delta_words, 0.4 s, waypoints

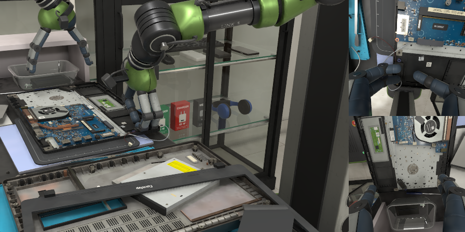R -280 279 1056, 0 100 0, -86 0 -51, 126, tips 0 -75 146, 12 74 147, -12 74 147. L -65 362 854, 0 100 0, -52 0 86, 22, tips 0 21 129, 12 -18 129, -12 -19 129. Camera 378, 1 37 93, 100 -3 0

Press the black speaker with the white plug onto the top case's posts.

R left 1 down 1 near 1 L up 18 tipaway 0 open 2t500500500i500498502m500499503
